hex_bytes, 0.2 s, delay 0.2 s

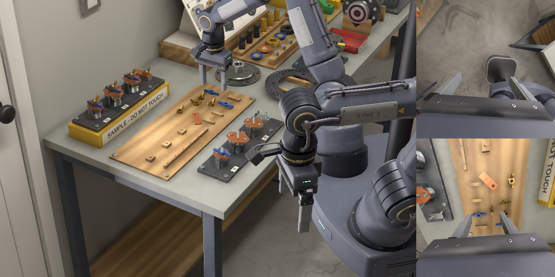R 1 1107 1862, 0 100 0, -84 1 54, 64. L 156 901 1040, 0 100 0, -21 0 98, 110. Base. Camera 1210, -1 58 82, 100 1 0

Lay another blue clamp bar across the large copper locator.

6B08FB92E7FD81A7E56B98008067FE800800800000800800800
